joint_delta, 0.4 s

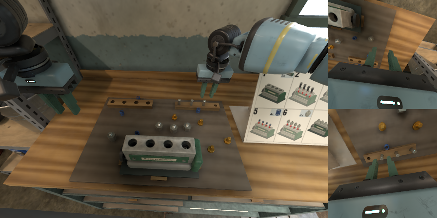R joints 127 22 -104 70 -77 83 -134, 614 -146 106, -1 1 -100, -1 100 1, 26. L joints 138 60 -92 120 107 -98 62, 417 270 209, 0 0 -100, -1 100 0, 33. Torso joints 399. Base. Head 3 48. Camera 195 4 472, 67 4 -74, 6 -100 0

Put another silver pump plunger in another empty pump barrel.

R476487496462487483476500 L500500500499500500500500
